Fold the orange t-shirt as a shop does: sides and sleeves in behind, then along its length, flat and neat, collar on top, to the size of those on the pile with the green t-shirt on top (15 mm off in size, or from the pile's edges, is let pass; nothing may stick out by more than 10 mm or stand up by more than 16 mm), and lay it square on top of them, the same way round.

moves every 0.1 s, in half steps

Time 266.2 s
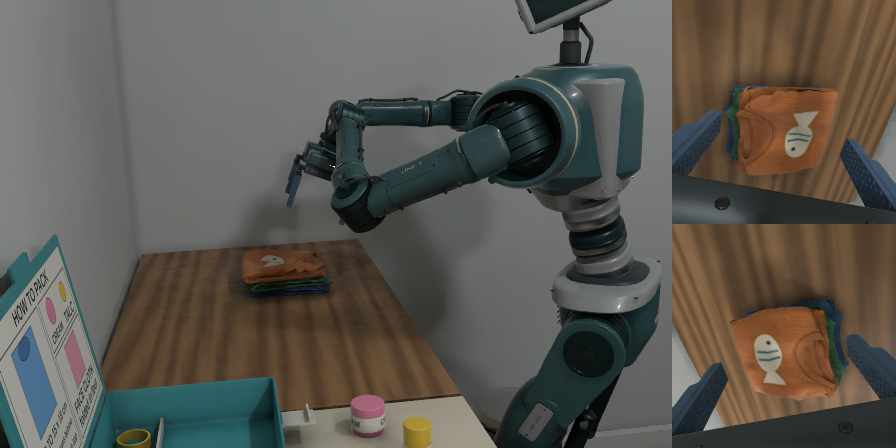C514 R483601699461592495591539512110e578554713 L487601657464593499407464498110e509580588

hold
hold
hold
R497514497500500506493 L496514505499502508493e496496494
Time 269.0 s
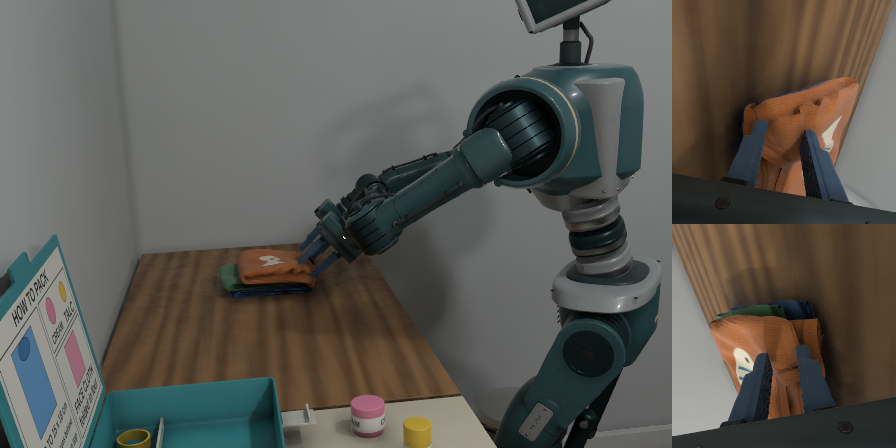C514 R478632694426567491566574508024e590578715 L480633663426567503433425503031e515591587

R502498501500500500493 L502498501500500500493
R500488500 L502486501
R500476500500500500493 L500472500500500500493
R499462502 L499458497
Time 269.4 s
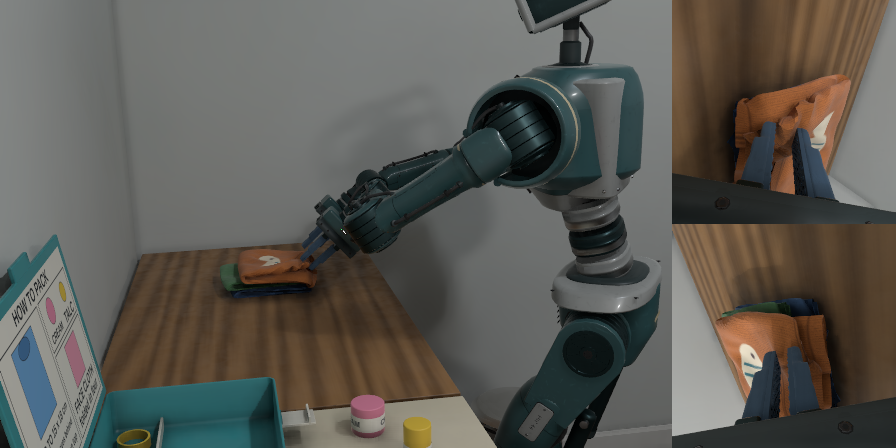C514 R479629694426567491566574508009e591577716 L481629663426567503433425503017e514590587

R499456504500500500497 L501454496500500500493
R501470503 L501470496e488484498
R502490501500500500497 L499490497500500500497
hold
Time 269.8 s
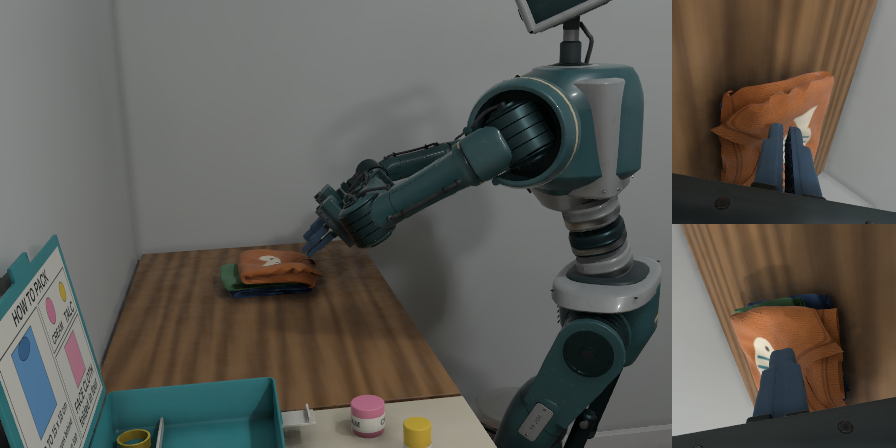C514 R479624694426567491566574508000e591575718 L481624663426567504433426503004e512587586

L500502500500500500497
hold
hold
hold
R499498502 L500498500499500497500
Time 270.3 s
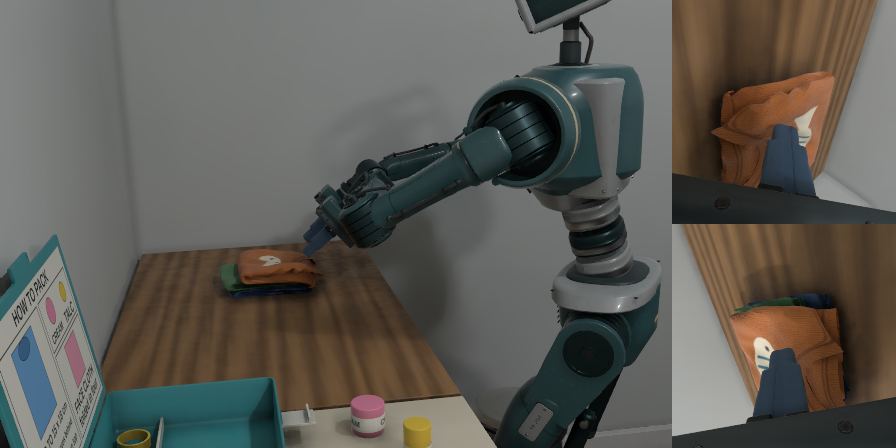C514 R479624694426567491566574508000e591575718 L481624663426567504433426503000e512587586

R498482506500500494500 L500480496499500491500
R496464511500500487500 L500460489499498485500
R493452512502500484500 L497450484499498480500
R492450516503500482500 L496448482499498478500
